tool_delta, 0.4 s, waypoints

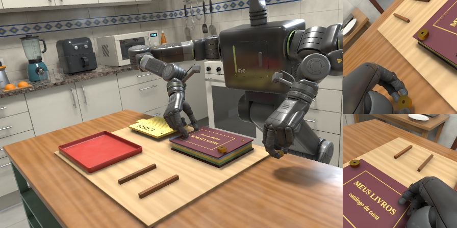R 24 339 923, 40 88 -26, -54 0 -84, 33, tips 15 14 124, 15 80 126, 6 44 74, -10 40 67, -22 39 60. L 243 347 716, 1 100 1, 89 -1 46, 16, tips 14 -31 124, 24 -63 125, 6 -61 125, -10 -43 56, -22 -42 51. Base. Camera 395, -3 29 96, 99 12 0

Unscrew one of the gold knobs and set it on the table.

R498499504500500500501t497499500i500500500m500500500r500500500l500500500 L498499528501499566485t502487497i499509497m500504498r500500500l501500500 B500500500
